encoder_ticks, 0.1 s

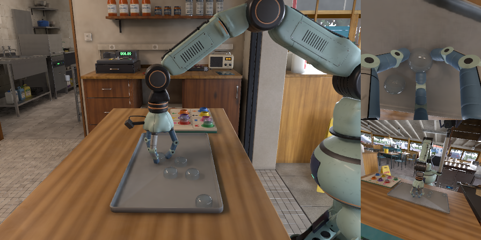R joints -25 47 74 -4 53 110, 542 264 19, 1 0 -100, 13 -99 0, 37, tips 0 -28 146, 22 13 146, -22 13 145. Torso joints 287. Base. Camera 177 991 389, 36 -89 -30, -93 -37 -1
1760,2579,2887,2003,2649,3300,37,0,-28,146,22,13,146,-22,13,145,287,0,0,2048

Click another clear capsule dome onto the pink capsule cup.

1760,2565,2888,2004,2661,3299,22,0,-24,145,18,10,144,-18,11,144,287,0,0,2048
